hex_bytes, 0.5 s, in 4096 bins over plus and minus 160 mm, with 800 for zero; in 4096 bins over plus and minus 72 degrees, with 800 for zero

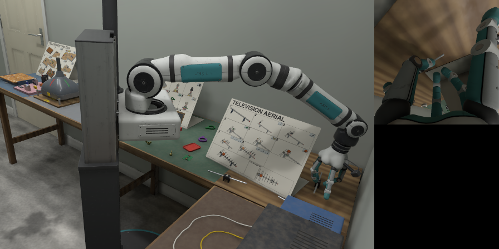R 565 605 932, -15 98 10, -82 -18 54, 22, tips 0 -19 147, 110 -35 132, 11 15 146, -11 15 146, -111 -36 131. Base. Camera 676, 3 40 92, 100 -7 0

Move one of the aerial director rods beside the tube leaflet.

7FD7FA8307FD8057F1DC3800800800800800800800800800800800800800800800800800800
